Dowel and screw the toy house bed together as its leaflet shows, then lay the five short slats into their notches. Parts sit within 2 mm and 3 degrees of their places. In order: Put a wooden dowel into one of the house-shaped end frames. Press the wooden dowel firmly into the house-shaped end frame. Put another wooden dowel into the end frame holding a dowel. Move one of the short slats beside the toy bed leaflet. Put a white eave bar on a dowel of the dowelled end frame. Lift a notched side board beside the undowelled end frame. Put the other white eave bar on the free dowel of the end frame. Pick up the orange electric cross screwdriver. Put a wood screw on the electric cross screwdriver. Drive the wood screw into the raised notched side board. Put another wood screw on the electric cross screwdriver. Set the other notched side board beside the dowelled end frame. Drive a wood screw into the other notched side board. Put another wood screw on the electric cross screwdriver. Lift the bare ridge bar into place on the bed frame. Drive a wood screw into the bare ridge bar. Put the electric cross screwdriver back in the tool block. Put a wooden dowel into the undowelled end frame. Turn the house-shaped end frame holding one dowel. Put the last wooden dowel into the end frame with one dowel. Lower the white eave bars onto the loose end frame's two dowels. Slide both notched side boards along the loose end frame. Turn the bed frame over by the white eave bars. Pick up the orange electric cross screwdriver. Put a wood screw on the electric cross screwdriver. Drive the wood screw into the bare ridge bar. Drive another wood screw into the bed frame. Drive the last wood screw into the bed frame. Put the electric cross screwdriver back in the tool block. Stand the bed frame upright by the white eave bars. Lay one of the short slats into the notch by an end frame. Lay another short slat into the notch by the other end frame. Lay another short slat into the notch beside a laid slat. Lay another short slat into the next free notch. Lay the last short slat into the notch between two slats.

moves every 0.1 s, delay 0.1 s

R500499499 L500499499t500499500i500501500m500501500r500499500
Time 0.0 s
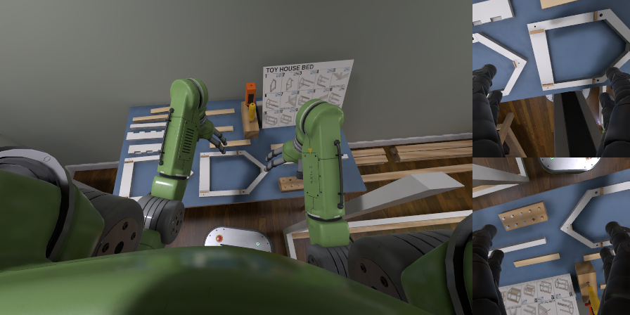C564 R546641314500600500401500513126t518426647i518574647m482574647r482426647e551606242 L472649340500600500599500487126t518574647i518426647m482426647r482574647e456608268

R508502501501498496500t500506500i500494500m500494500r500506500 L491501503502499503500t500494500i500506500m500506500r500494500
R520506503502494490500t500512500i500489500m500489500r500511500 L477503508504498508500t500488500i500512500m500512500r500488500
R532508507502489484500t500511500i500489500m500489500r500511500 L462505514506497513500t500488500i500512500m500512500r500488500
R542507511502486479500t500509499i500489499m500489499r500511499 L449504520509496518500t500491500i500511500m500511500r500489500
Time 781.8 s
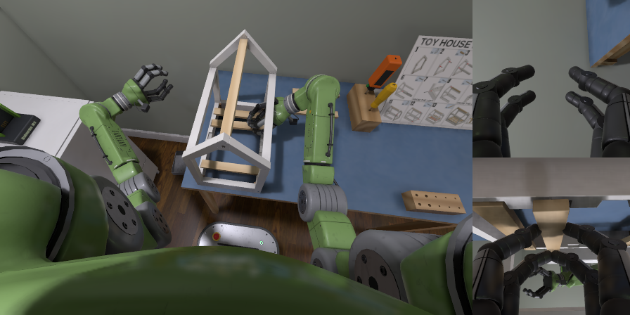C564 R517638357430571509487500401024t518482647i518521646m482506642r482494642e555616277 L436618392574500567500600500040t518528646i518472646m482472647r482528647e433624286

R499508499t501522490i502468485m500484491r500516491
R499508499499500500500t501525488i502464482m500480488r500520488
Rt500528486i502459478m500475484r500525484
Rt500532482i502454472m500471479r500530479
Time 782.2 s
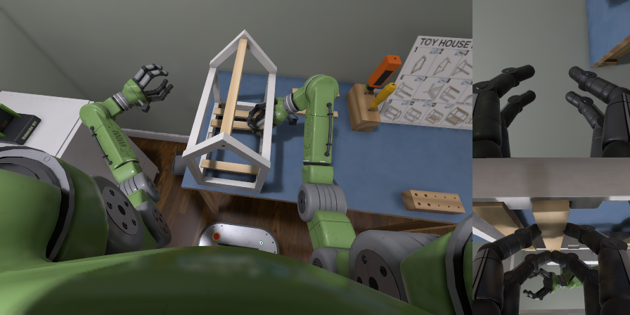C564 R517638357431571509487500401023t518482646i518521646m482505642r482495642e554616278 L436618392574500567500600500040t518528646i518472646m482472647r482528647e433624286

Rt501535479i501450467m500467475r500533475
Rt501535479i501450466r500533474
R499507498t501535479i501449466m500467474r500533474
R498507497t501536479i501449466m500466474r500534474
Rt501536478i501449465m500465473r500534473
R499507498
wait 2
R500507497
R499507496
R498507496
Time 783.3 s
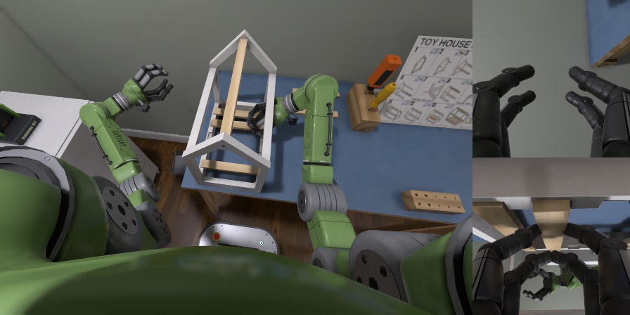C564 R517638357431572509487500401023t518483646i518521646m482505641r482495642e554616278 L436618392574500567500600500040t518528646i518472646m482472647r482528647e433624286

Ri501449464m500465472r500535472
R498507498t500538476i501448463m500465471r500536471
Ri501448463m500464471
Ri501448463r500536470
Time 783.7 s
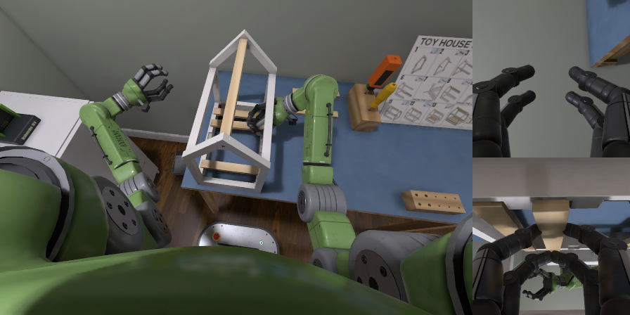C564 R516638357431572509487500401022t517482646i518521645m482505641r482495641e554616278 L436618392574500567500600500040t518528646i518472646m482472647r482528647e433624286

Ri501447463m500464470
R499507497t501539476i501447463
hold
Ri501447462
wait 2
R498507497
R497507496
R498507497i501448463
hold
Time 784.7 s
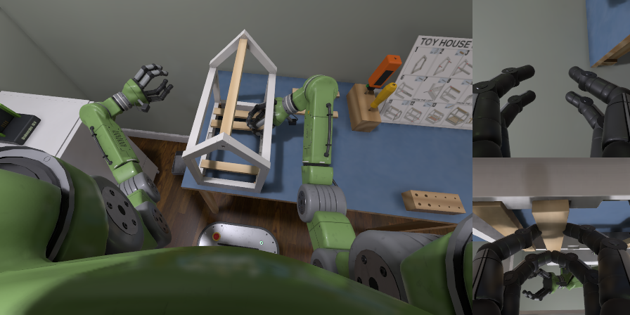C564 R516638357431572509487500401022t518483646i518521645m482505641r482495641e554616277 L436618392574500567500600500040t518528646i518472646m482472647r482528647e433624286

R499507498
R500507498
R500507496
R499507495
R498507495
R496507496
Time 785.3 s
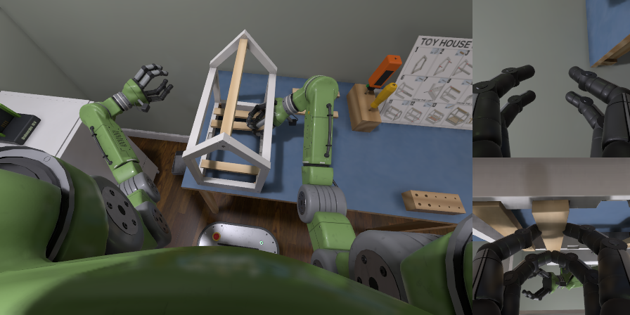C564 R516638356431572509487501401022t518482646i518521645m482505641r482495641e554616277 L436618392574500567500600500040t518528646i518472646m482472647r482528647e433624286

R497507498
R498507500
R500507500
R501506498
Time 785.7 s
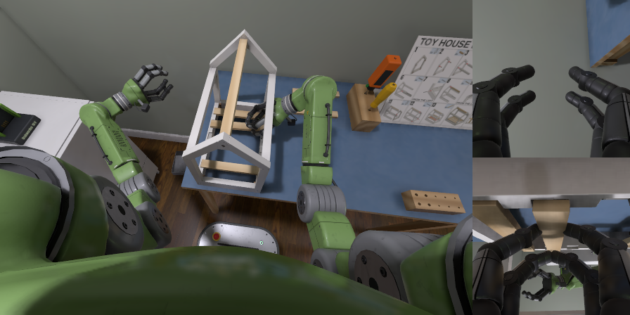C564 R515638357431572509487500401022t518483646i518521645m482505641r482495641e554616277 L436618392574500567500600500040t518528646i518472646m482472647r482528647e433624286

hold
hold
hold
R503501498
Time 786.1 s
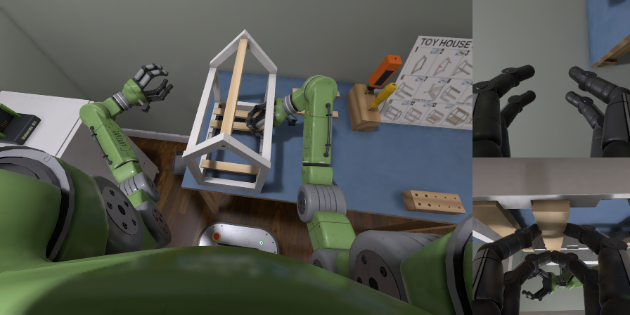C564 R516638356431572509487500401022t518482646i518521645m482505641r482495641e554616277 L436618392574500567500600500040t518528646i518472646m482472647r482528647e433624286

R505496498
R506492498
R505490498
R503493498t500533481i501453471m500470478r500531478
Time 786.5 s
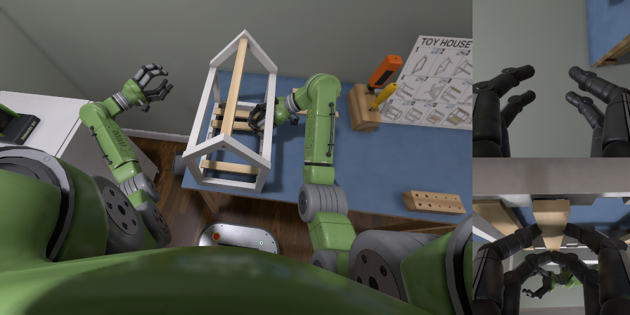C564 R517636355431572509487499401022t518482646i518521645m482505641r482495641e555615276 L436618392574500567500600499040t518528646i518472646m482472647r482528647e433624286

Rt500528486i501460479m500476485r500524485
Rt500522490i501467485m500484491r500516491
Rt500519493i501471488m500487494r500513494
Ri501470487r500513493
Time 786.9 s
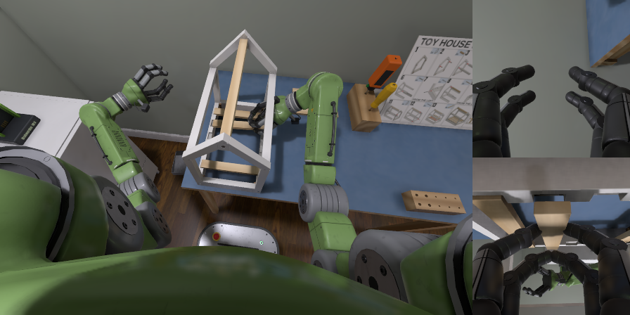C564 R518635355431572509487499401024t518482646i518521646m482505642r482495642e555614277 L436618392574500567500600500040t518528646i518472646m482472647r482528647e433624286

Ri501471488m500487493
Ri501472488
R502499499501500502500t500519492i501473489m500488494r500512494
R506500499502501507500t500518492i502474489m500489494r500511494
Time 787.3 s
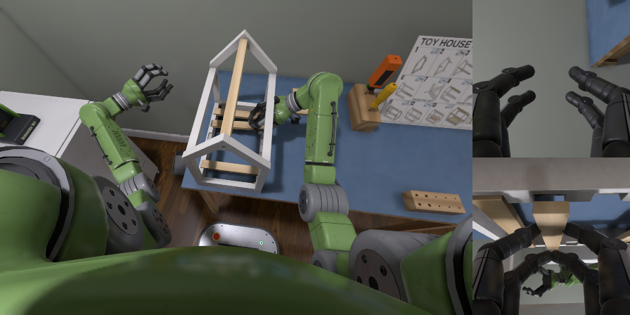C564 R518635355430571509487500401024t518481647i518521646m482505642r482495642e555614277 L436618392574500567500600500040t518528646i518472646m482472647r482528647e433624286

R507500500503501510500t500518493i502475490m500490495r500510495
R504500500503501510500i502475490
R499500500502500507500i502475490
R493500500501500504500t500517493i502475490
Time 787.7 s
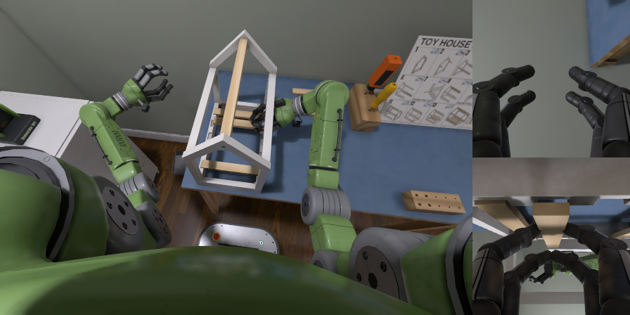C564 R519635356422561512486502401024t518481647i518521646m482506642r482494642e557617275 L436618392574500567500600500040t518528646i518472646m482472647r482528647e433624286

R492499501i502475490m500491495r500509495
Ri502476491
R499499499i502476491
Ri502475490r500510495
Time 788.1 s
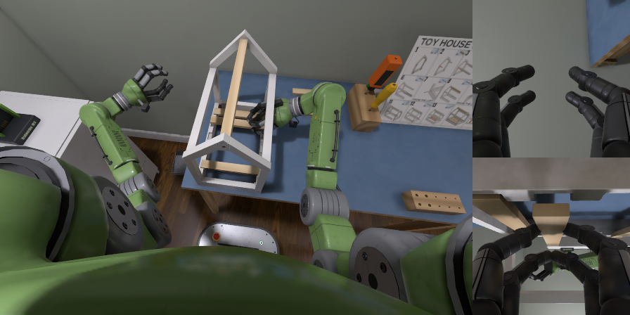C564 R517635356421560512486502401024t518481647i518521646m482506642r482494642e556618275 L436618392574500567500600500040t518528646i518472646m482472647r482528647e433624286

Ri502475490
Ri502475490m500490495
Ri502475490
R501500499i502475490
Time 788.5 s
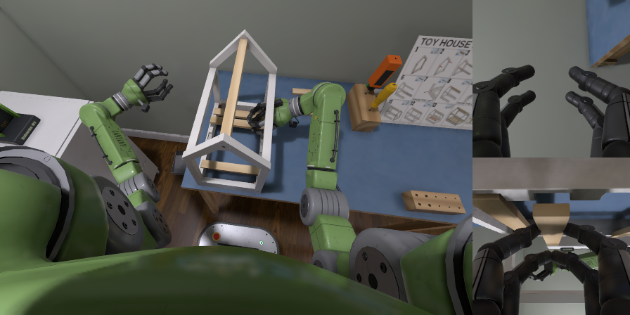C564 R516635356421560512486502401024t518481647i518521646m482506642r482494642e556618274 L436618392574500567500600500040t518528646i518472646m482472647r482528647e433624286

Ri502475490
Ri502475490
R501499498i502475490
Ri502475490
Ri502475490
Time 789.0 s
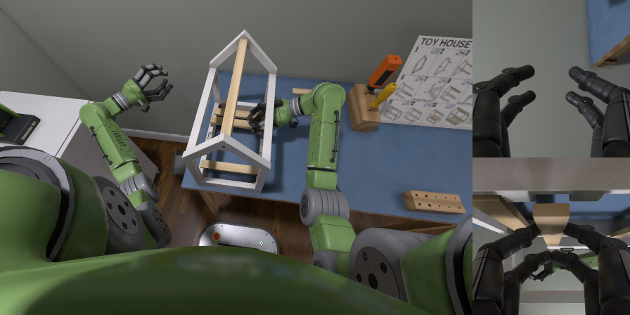C564 R517635356421560512486502401024t518481647i518521646m482506642r482494642e556618274 L436618392574500567500600500040t518528646i518472646m482472647r482528647e433624286

R500499499i502475490
R499500499i502475490
R499503499i503475490
R500506499i503475490
R501507499i503475490
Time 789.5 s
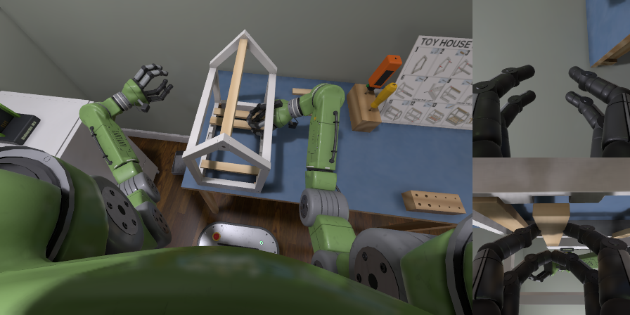C564 R516636356421560512486502401024t518481647i518521646m482506642r482494642e556618274 L436618392574500567500600500040t518528646i518472646m482472647r482528647e433624286

R501506499i503475490
R502504498i503475490
R504501498i503475490
R503500499i503475490
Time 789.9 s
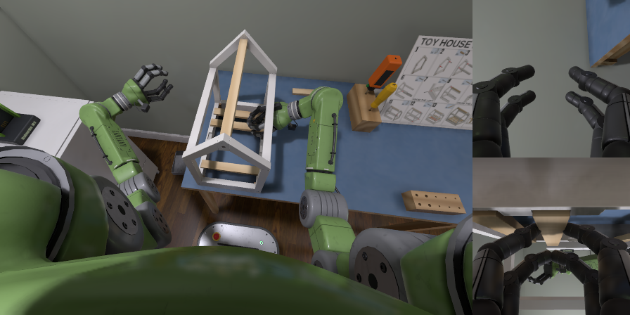C564 R517639356421560512486502401024t518481647i518521646m482506642r482494642e556619274 L436618392574500567500600500040t518528646i518472646m482472647r482528647e433624286

R502501499t500519492i503473489m500488494r500512494
R501501499t500523490i503468486m500484491r500516491
R501501499t500526488i503464482m500480488r500520488
Rt500529485i503460479m500476485r500524485
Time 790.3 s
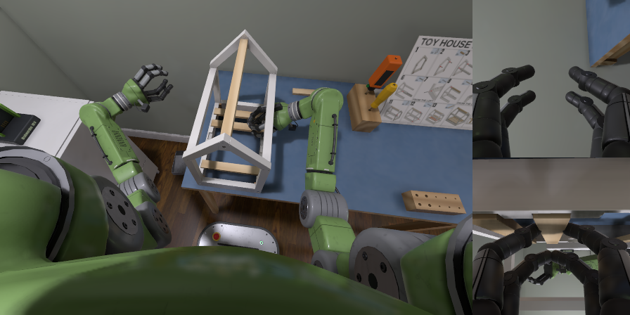C564 R517639356421560512486502401024t518482647i518521646m482505642r482495642e556619273 L436618392574500567500600500040t518528646i518472646m482472647r482528647e433624286

Rt500523490i503467485m500483491r500517491
Rt500522490i503469486m500485492r500515492
Rt500520491i503470487m500487493r500514493
Rt500513495i502481493m500493497r500507497
Rt500505499i501493499m500497499r500503499
Rt500499500i500501500m500500499r500500499
Rt500499500m500501500r500499500
Rt500499500i500501500m500501500r500499500
Rt500498500i500502500m500502500r500498500
Rt500495500i500505500m500508501r500492501
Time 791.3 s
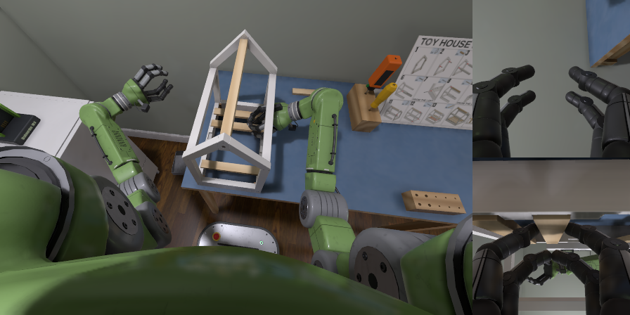C564 R517639356421560512486502401028t518479647i518524647m482507643r482493643e556619273 L436618392574500567500600500040t518528646i518472646m482472647r482528647e433624286

Rt500493499i500507499m500514502r500486502
Rt500496499i500504499m500515503r500485503
Ri500501500m500511503r500489503
Rt500501500i500497500m500507502r500493502
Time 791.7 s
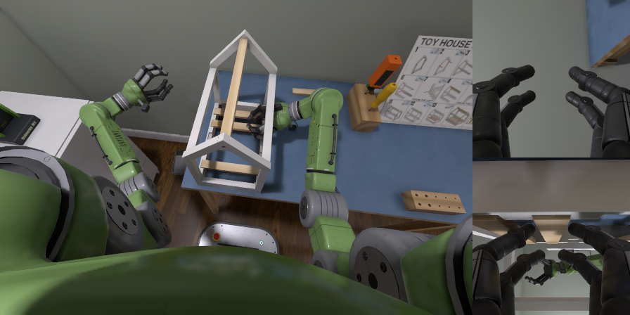C564 R517639356421560512486502401040t518473647i518529646m482521645r482479645e556619273 L436618392574500567500600500040t518528646i518472646m482472647r482528647e433624286

R500495499
R501490499
R504488499
R507489498r500499500
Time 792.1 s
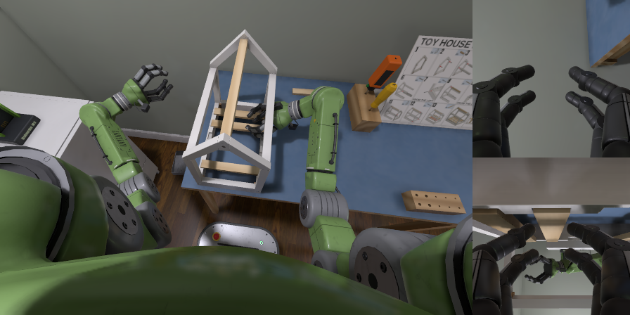C564 R517637356421560512486502401037t518474647i518527646m482525646r482475646e556619274 L436618392574500567500600500040t518528646i518472646m482472647r482528647e433624286

R513491497
R521494496
R530495495
R534497495
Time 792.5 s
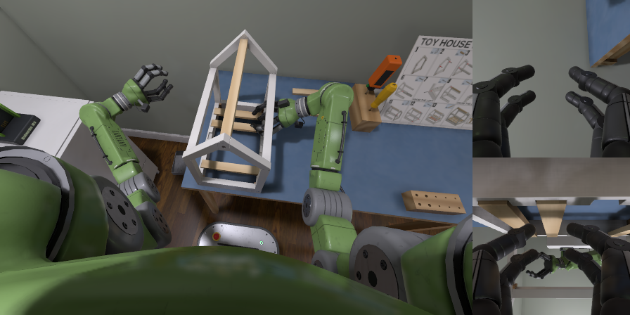C564 R522634355421560513486502401036t518474647i518526646m482525646r482474646e558617274 L436618392574500567500600500040t518528646i518472646m482472647r482528647e433624286

R523498496
hold
R501500499
hold
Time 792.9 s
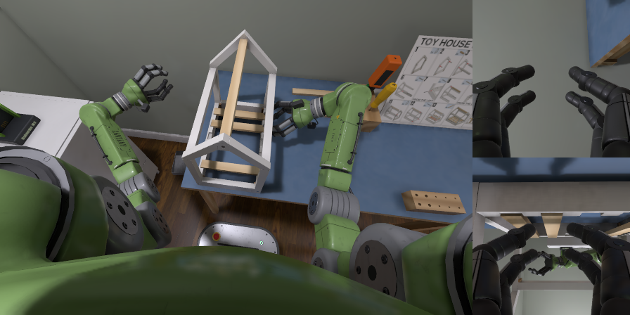C564 R532633354421560513486502401036t518474647i518526646m482525646r482474646e561615274 L436618392574500567500600500040t518528646i518472646m482472647r482528647e432624286

R502499499500501500500t500497500i500503500m500504500r500497500
R513499497500503499500t500496500i500504500m500505500r500496500
R526499496499506499500
R532499498497514498500
